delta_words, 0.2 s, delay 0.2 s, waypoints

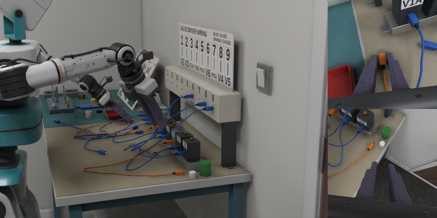R -22 406 1444, 39 86 32, 64 0 -77, 23. L -177 605 2237, 72 70 7, 10 0 -100, 23. Base. Camera 626, 0 24 97, 100 2 0

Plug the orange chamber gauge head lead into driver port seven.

R right 0 L left 1 down 2 away 1 ccw 1 close 23 B500500500
